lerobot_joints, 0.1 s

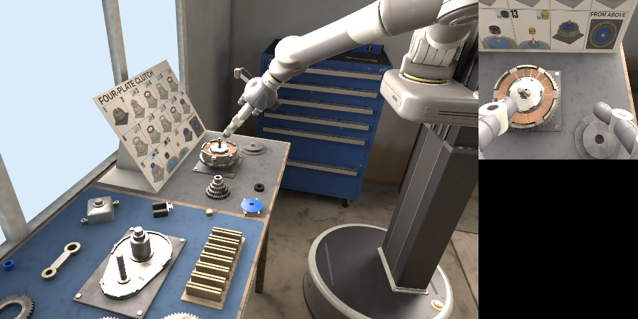R joints -75 65 -71 122 -65 -38 -128, 637 106 130, 56 -13 -82, -21 -98 1, 95, tips 0 -63 176, 30 122 160, 0 55 178, -30 125 156. Torso joints 820. Camera 548 1079 570, 6 -86 -51, -99 -10 4
{"j1.pos": -74.8, "j2.pos": 65.3, "j3.pos": -70.7, "j4.pos": 122.0, "j5.pos": -64.7, "j6.pos": -38.3, "j7.pos": -127.7, "grip.pos": 62, "thumb_x.pos": 0.0, "thumb_y.pos": -63.4, "thumb_z.pos": 176.1, "index_x.pos": 30.3, "index_y.pos": 121.6, "index_z.pos": 159.8, "middle_x.pos": 0.0, "middle_y.pos": 54.7, "middle_z.pos": 178.4, "ring_x.pos": -30.3, "ring_y.pos": 125.1, "ring_z.pos": 156.5, "t1.pos": 820.1}

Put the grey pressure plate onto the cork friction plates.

{"j1.pos": -71.0, "j2.pos": 62.7, "j3.pos": -70.2, "j4.pos": 124.0, "j5.pos": -70.2, "j6.pos": -42.4, "j7.pos": -125.6, "grip.pos": 58, "thumb_x.pos": 0.0, "thumb_y.pos": -58.4, "thumb_z.pos": 176.1, "index_x.pos": 30.3, "index_y.pos": 125.5, "index_z.pos": 155.9, "middle_x.pos": 0.0, "middle_y.pos": 54.7, "middle_z.pos": 177.4, "ring_x.pos": -30.3, "ring_y.pos": 125.0, "ring_z.pos": 156.6, "t1.pos": 820.0}
